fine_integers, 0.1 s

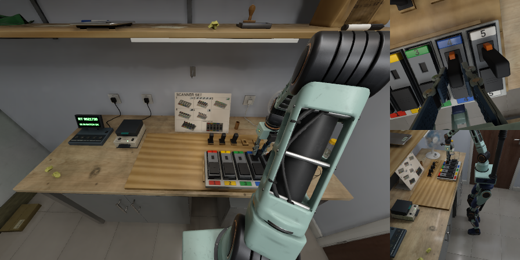R 434 -240 145, 1 0 -100, -8 -100 0, 28. Base. Camera 4 130 703, 74 -4 -67, -5 -100 0
43369,-23985,14542,-31376,1248,-100,2795,0,0,0

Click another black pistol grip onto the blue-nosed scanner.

43366,-23989,14547,-31367,1290,-78,3277,-1,1,0
